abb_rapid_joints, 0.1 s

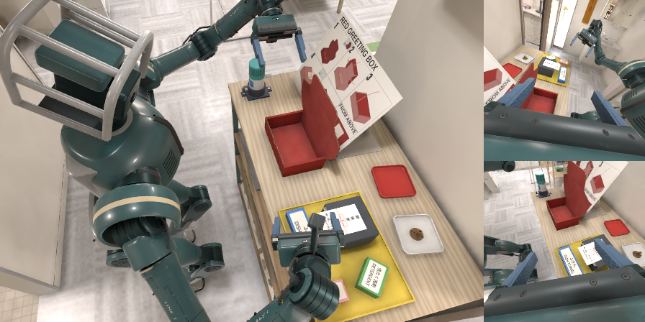R joints 31 61 12 109 -67 97 -44, 402 -309 241, 31 75 -58, 95 -24 20, 110. L joints 75 36 -32 87 -61 87 -29, 483 109 332, -2 -92 -40, -100 -2 9, 110. Torso joints 337. Base. Camera 217 -519 878, 12 53 -84, 97 -25 -2
T_ROB_R: MoveAbsJ [31.0,61.2,12.4,108.7,-66.5,96.5,-44.5], vmax, fine, tool0;
T_ROB_R: g_MoveTo 110.0;
T_ROB_L: MoveAbsJ [74.9,36.2,-31.6,86.6,-61.5,86.9,-29.5], vmax, fine, tool0;
T_ROB_L: g_MoveTo 110.0;
Set_torso [337.3];
Set_base [0.0,0.0,0.0];

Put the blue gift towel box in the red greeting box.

T_ROB_R: MoveAbsJ [37.8,61.6,0.9,104.6,-69.6,98.3,-49.0], vmax, fine, tool0;
Set_base [-0.1,0.1,0.0];
